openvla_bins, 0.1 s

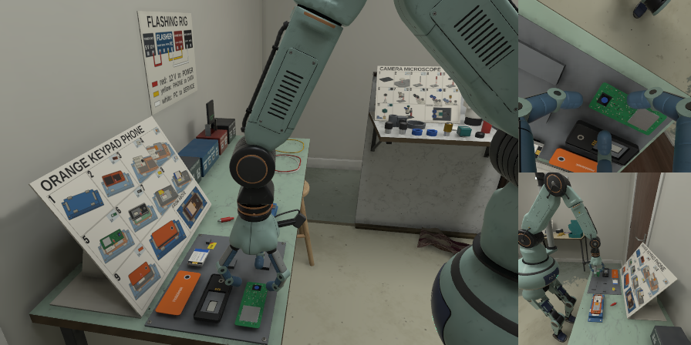R -7 208 663, 1 91 42, -18 41 -89, 56, tips 0 -36 137, 31 18 137, -31 18 137. Base. Camera 496, -1 -91 -41

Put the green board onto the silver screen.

128 129 127 128 128 128 101 128 128 128 128 128 128 128 128 128 128 128 128
